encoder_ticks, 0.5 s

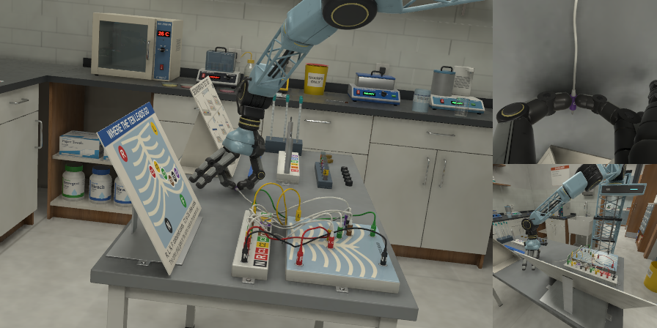R joints 18 100 -53 60 -91 -54 80, 668 -529 813, 12 3 -99, 95 29 13, 4, tips 0 -17 157, 30 120 161, 0 10 160, -30 119 162. Torso joints 833. Camera 909 1137 1298, -15 -96 -24, -99 13 9
2251,3191,1441,2728,1014,1436,2959,4,0,-17,157,30,120,161,0,10,160,-30,119,162,833

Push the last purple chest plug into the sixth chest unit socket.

2231,3145,1434,2787,1007,1415,2940,0,0,-11,155,30,114,165,0,2,156,-30,114,165,833
